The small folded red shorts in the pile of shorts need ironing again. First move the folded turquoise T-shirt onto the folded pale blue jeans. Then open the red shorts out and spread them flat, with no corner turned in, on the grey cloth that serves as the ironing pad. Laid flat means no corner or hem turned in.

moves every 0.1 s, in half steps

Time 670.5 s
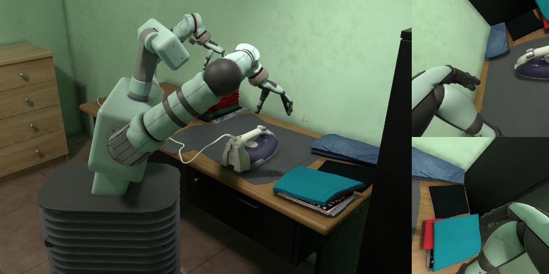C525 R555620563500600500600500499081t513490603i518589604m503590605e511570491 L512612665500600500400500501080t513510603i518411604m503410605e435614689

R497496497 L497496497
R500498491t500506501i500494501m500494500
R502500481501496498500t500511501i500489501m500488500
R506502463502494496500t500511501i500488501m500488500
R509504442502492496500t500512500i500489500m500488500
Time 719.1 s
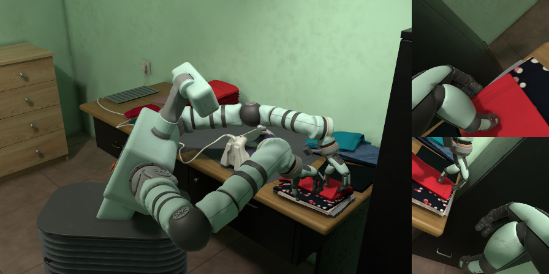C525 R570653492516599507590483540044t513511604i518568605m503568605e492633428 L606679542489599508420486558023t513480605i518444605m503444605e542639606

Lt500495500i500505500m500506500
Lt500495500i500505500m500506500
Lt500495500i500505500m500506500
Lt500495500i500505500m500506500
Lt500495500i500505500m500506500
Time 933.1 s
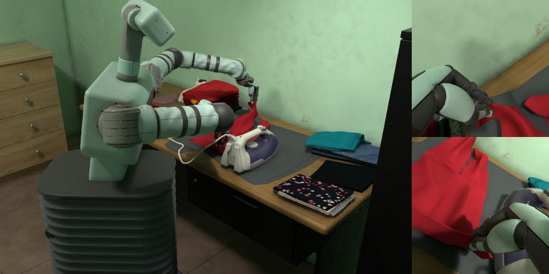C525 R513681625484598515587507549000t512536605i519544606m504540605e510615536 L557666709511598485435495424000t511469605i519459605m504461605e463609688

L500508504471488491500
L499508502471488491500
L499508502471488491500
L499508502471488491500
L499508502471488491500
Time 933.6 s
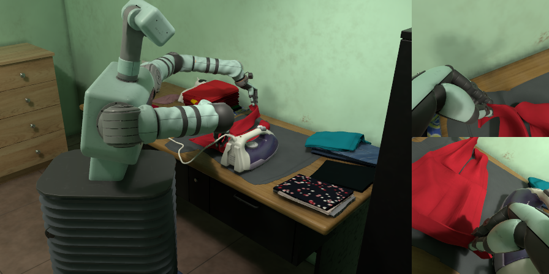C525 R513681625484598515587507549000t512536605i519544606m504540605e510615536 L558669710521589459443477421000t511468605i519459605m504461605e464614688

L499506502475488493500
L499506502478490494500
L500504500485492495500
L498500499491496496500
L496498498496498498500
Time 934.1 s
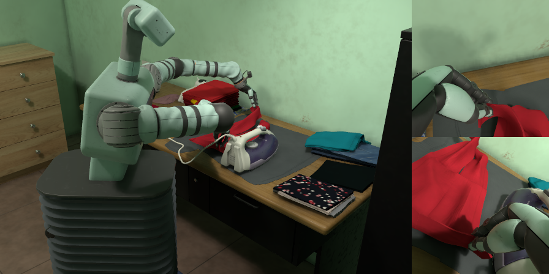C525 R513681625484598515587507549000t512536605i519544606m504540605e510615536 L558671710529579446448466422000t511468605i519458605m503461605e464618687

hold
hold
hold
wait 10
L496500498
L496506500
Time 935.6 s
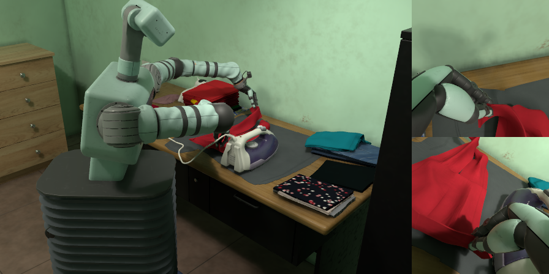C525 R513681625484598515587507549000t512536605i519544606m504540605e510615536 L558672710530579446448466422000t511468605i519458605m503461605e464618687

L494514504
L492522507
L491522511
L488520512501502503500
L484514515502502505500
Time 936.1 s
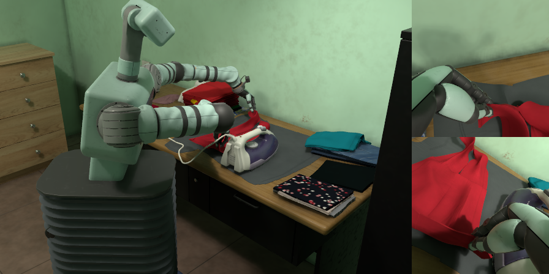C525 R513681625484598515587507549000t512536605i519544606m504540605e510615536 L556679714528579446448465422000t511468605i519458605m503461605e465622686

L484508517506502507500
L483506518509506509500
L483508518509508513500
L485510518511510518500
L488510517514514522500
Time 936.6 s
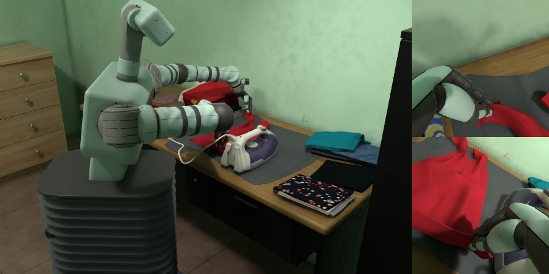C525 R513681625484598515587507549000t512536605i519544606m504540605e510615536 L552683720514586451447465423000t511468605i519459605m504461605e469624685

L489512515518516524500
L489512515518514524500
L489510510517514521500
L490508508515514520500
L493506506512510517500
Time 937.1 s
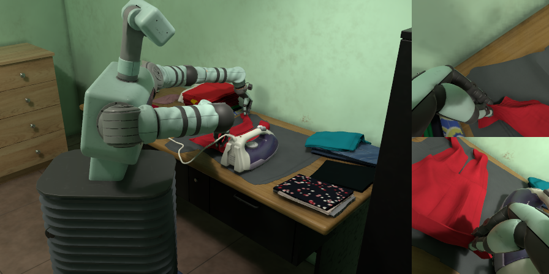C525 R513681625484598515587507549000t512536605i519544606m504540605e510615536 L549687724490593464443465425000t511468605i519459605m504461605e480625680

L495502502508506510500
L495500498505504504500
L495496498
hold
hold
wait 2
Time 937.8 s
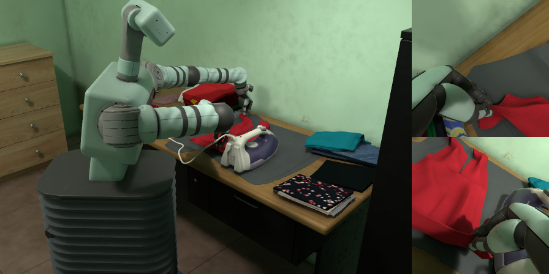C525 R513681625484598515587507549000t512536605i519544606m504540605e510615536 L549688725486593467443465426000t511468605i519459605m504461605e482625679

L496496494
hold
L495496496
hold
hold
L496490494499498497500
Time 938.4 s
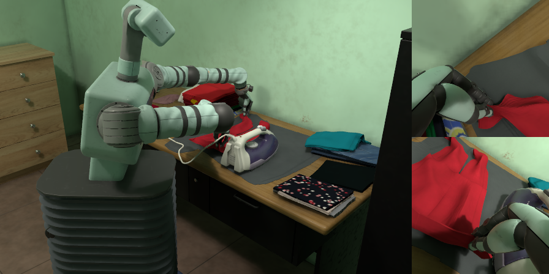C525 R513681625484598515587507549000t512536605i519544606m504540605e510615536 L549688724486593467443465426000t511468605i519459605m504461605e482625679

L497484492496496494500
L499476493492496490500
L502468490490494484500
L504464486487492481500
L507460484483492479500
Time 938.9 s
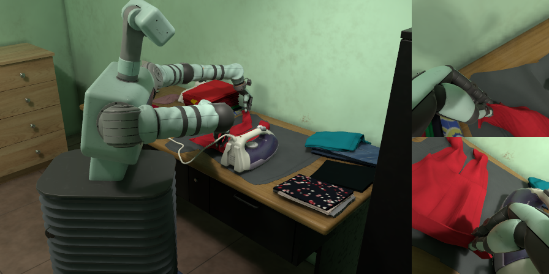C525 R513681625484598515587507549000t512536605i519544606m504540605e510615536 L551681722500591458443465426000t511468605i519458605m504461605e476623683

L512462479483492479500
Ri495467479 L515466476485494480500
L519472473484494482500
L520474472486496483500
L520478472488496483500
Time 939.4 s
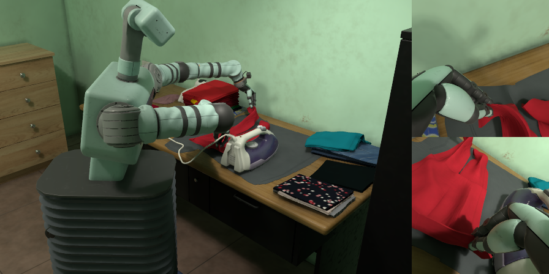C525 R513681625484598515587507549000t512536605i519544606m504540605e510615536 L557674715518582446440465428000t511468605i519458605m503461605e471622685

L521482474488498483500
L521492479491500487500
L522500481493502490500
L517508486495504496500
L514510489497504497500
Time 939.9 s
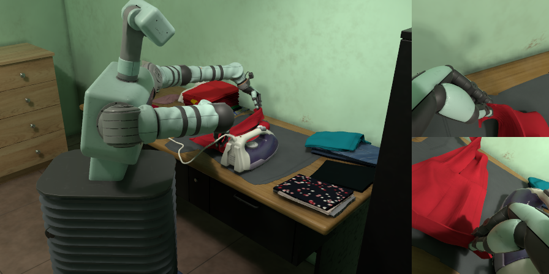C525 R513681625484598515587507549000t512536605i519544606m504540605e510615536 L563674711524576440436465431000t511468605i519458605m503461606e473625683

L508508493
L502504495500502500500
L500498496
hold
hold
hold
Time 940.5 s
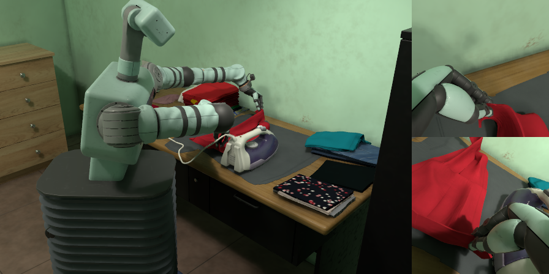C525 R513681625484598515587507549000t512536605i519544606m504540605e510615536 L564676710523576439436465432000t511468605i519458605m503461606e476627681

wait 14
L496500498503502499500
L495504502
L491510505505504498500
L488514508507508499500
L486512511511508501500
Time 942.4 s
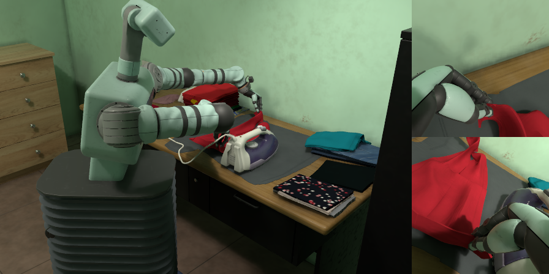C525 R513681625484598515587507549000t512536605i519544606m504540605e510615536 L563679712521578441433468433000t511468605i519458605m503461606e477628681

L485508513513508501500
L485506513516510503500
L485506513519512507500
L484508510522512510500
L485512509525512512500
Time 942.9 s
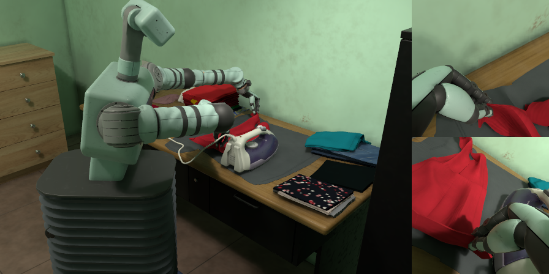C525 R513681625484598515587507549000t512536605i519544606m504540605e510615536 L560683716512587452427475436000t511468605i519458605m503461606e477628681

L488512508527514512500
L490512507526516514500
L491512505526514514500
L493510501525512513500
L496508500520510509500e510494498
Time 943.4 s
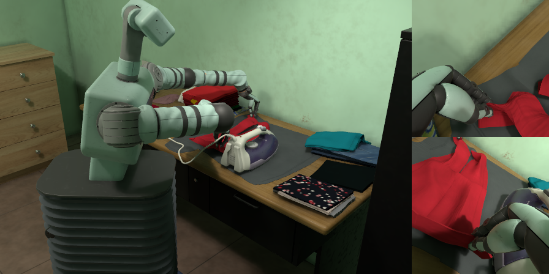C525 R513681625484598515587507549000t512536605i519544606m504540605e510615536 L557687720495597475422481440000t511468605i519459605m504461605e478627681

L496504498513506506500e508496497
L496500498507502503500
hold
L497496497500500500500
hold
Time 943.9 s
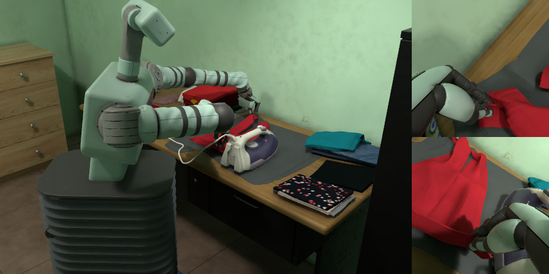C525 R513681625484598515587507549000t512536605i519544606m504540605e510615536 L557689720492598481421482441000t511468605i519459605m504461605e478626681

hold
hold
hold
hold
hold
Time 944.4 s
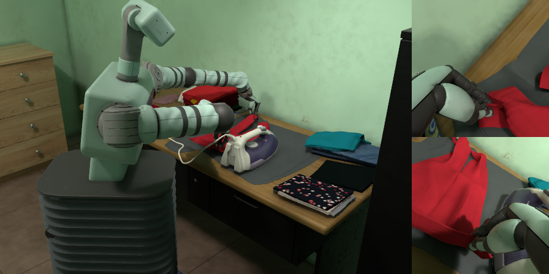C525 R513681625484598515587507549000t512536605i519544606m504540605e510615536 L557689720492598481421482441000t511468605i519459605m504461605e478626681

L496496498
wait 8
Ri495467479
hold
L495492496501500498500
L491486491
L483474488503502497500
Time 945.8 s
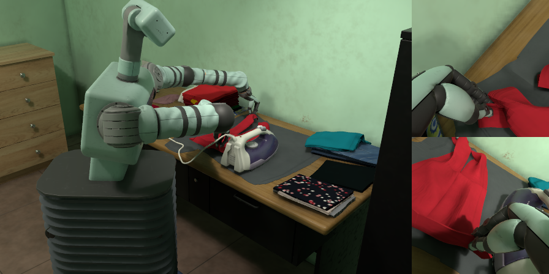C525 R513681625484598515587507549000t512536605i519544606m504540605e510615536 L556687719493598482421483441000t511468605i519459605m504461605e476626682

L479462484507502494500
L474452479506502492500
L470446475506504492500
L469444472506504492500
L467444472507502490500
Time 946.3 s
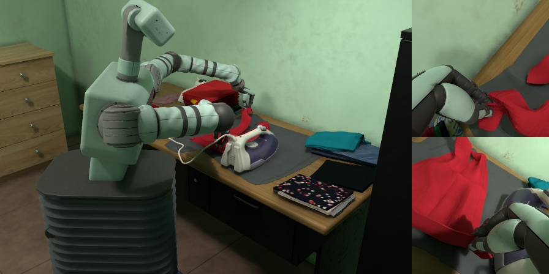C525 R513681625484598515587507549000t512536605i519544606m504540605e510615536 L549675714500599489418493443000t511468605i519459605m504461605e461612689

L467444472505502489500
L466444469502502490500
L464446468501500489500
L465448466501500489500
L465448466500500491500e512386455
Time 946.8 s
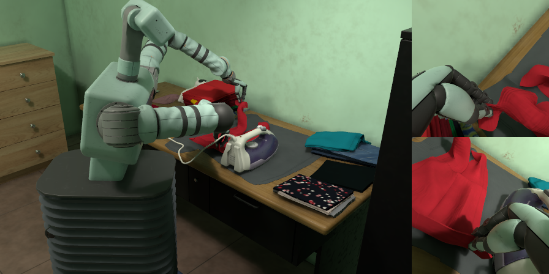C525 R513681625484598515587507549000t512536605i519544606m504540605e510615536 L541662706509599491418503443000t511468605i519458605m504461605e455582685

L465452466500500491500e508406453
L465456466500500491500
L464460464499502493500
L467464465499500493500
L469470471500500496500
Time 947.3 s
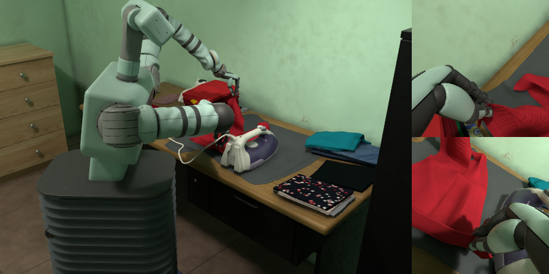C525 R513681625484598515587507549000t512536605i519544606m504540605e510615536 L533651697517598491418509443000t511468605i519459605m504461605e450564676

L476478476501500498500
L484484482501500498500
L492490490
hold
hold
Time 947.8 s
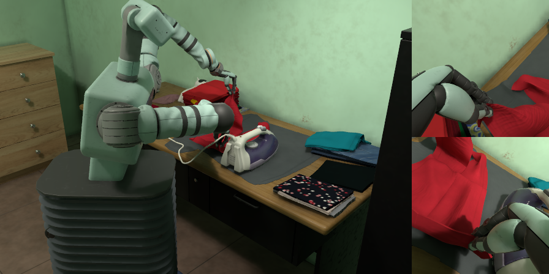C525 R513681625484598515587507549000t512536605i519544606m504540605e510615536 L530649695518598491418510443000t511468605i519458605m504461605e446562674

hold
hold
hold
hold
L498496499
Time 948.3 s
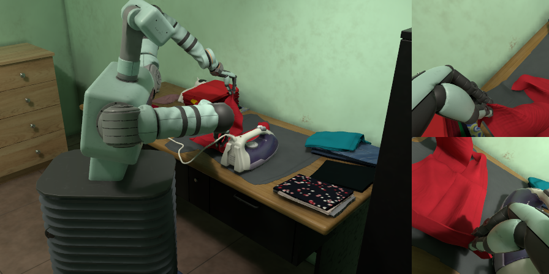C525 R513681625484598515587507549000t512536605i519544606m504540605e510615536 L530649695518598491418510443000t511468605i519458605m504461605e446562674

hold
hold
hold
hold
hold
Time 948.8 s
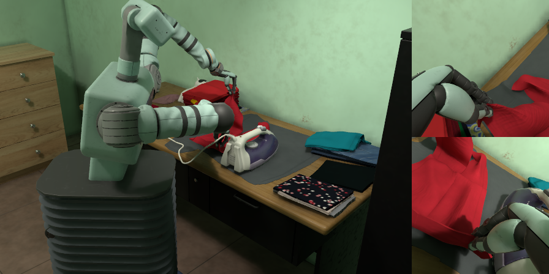C525 R513681625484598515587507549000t512536605i519544606m504540605e510615536 L530649695518598491418510443000t511468605i519458605m504461605e446562674

hold
hold
hold
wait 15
Le493512510
Le486520516
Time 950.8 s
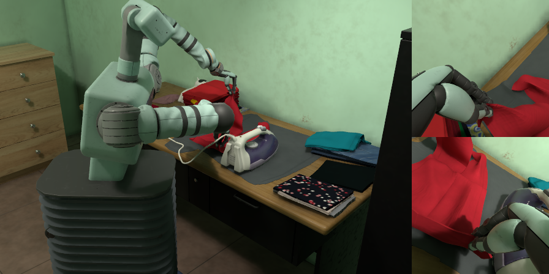C525 R513681625484598515587507549000t512536605i519544606m504540605e510615536 L530649695518598491418510443000t511468605i519458605m504461605e445563675

Le486522516
L498498499
L502502501498502499500e502516510
L508508506494504499500e513516510
L513516515488504501500e528516511
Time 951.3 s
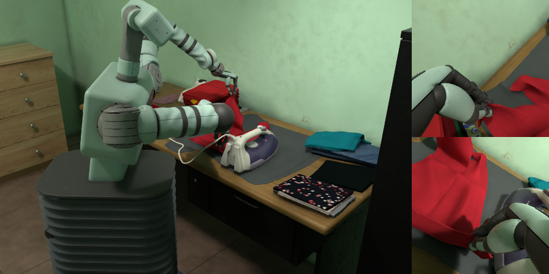C525 R513681625484598515587507549000t512536605i519544606m504540605e510615536 L532651696517598487417508445000t511468605i519458605m504461605e444567677

L518522524487504500500
Ri495467479 L523526531487506500500
L527530532482506501500
L528532526480506500500
L527534523482506501500
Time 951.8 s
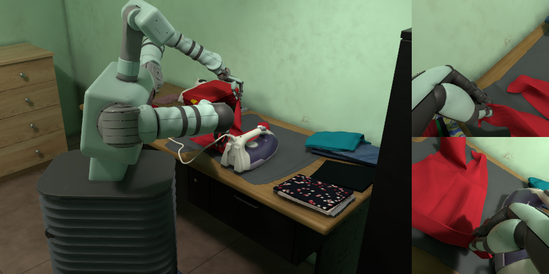C525 R513681626484598515587507549000t512536605i519544606m504540605e510615536 L539660704515594471414498448000t511468605i519458605m503461605e450580685

L523534522484504501500
L522532519483502499500
L522532519483502499500
L522532519485502500500
L519528515487502500500
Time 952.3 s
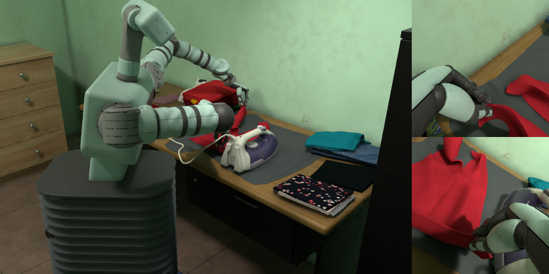C525 R513681625484598515587507549000t512536605i519544606m504540605e510615536 L546669709513588455413489452000t511468605i519458605m503460606e460594688

L514522513488500501500
L507516510491498500500
L505508504
L500500500498500499500
hold
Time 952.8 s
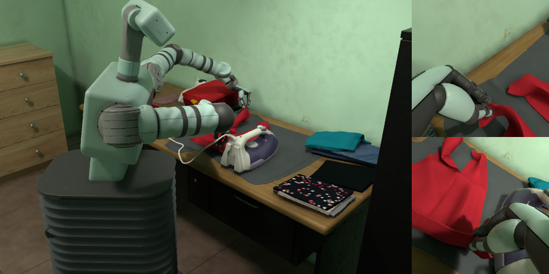C525 R513681625484598515587507549000t512536605i519544606m504540605e510615536 L548673711513586450413485453000t511468605i519458605m503460606e464604688

hold
hold
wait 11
L501496498502496501500
L504498500504492502500
L510496502503488503500e505512498
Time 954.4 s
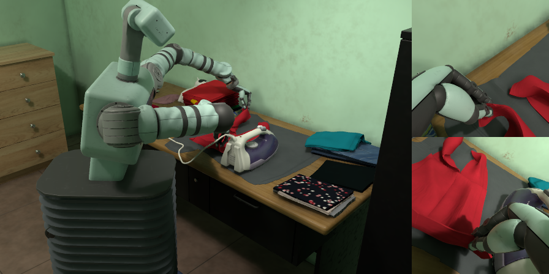C525 R513681625484598515587507549000t512536605i519544606m504540605e510615536 L549673712514586452415485449000t511468605i519458605m503460606e464603688

L514496504504482506500
L517500506505478509500
L522502506507476510500
L522504506505476509500
L521504507502476505500
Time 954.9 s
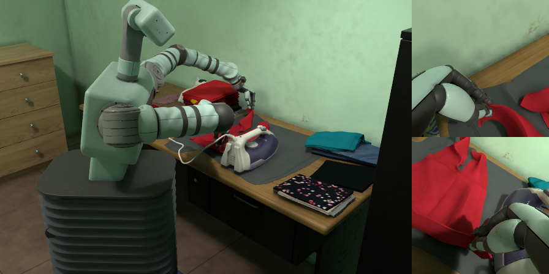C525 R513681625484598515587507549000t512536605i519544606m504540605e510615536 L555675714516589458429481432000t511468605i519458605m503461605e468604687

L518506508500480504500
L515506507498484504500
L509506504499490502500
L504502502500494500500
L501498498500496500500
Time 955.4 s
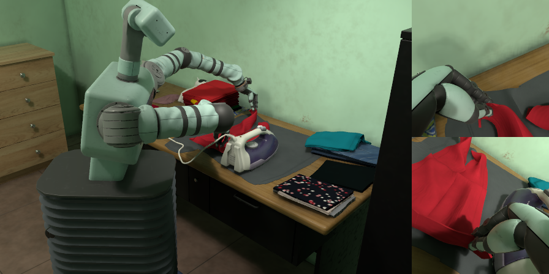C525 R513681625484598515587507549000t512536605i519544606m504540605e510615536 L559678716519589459438479425000t511468605i519458605m503461605e473607685

hold
hold
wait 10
L498498499496500498500
L497500501492500494500
L495504502484500491500
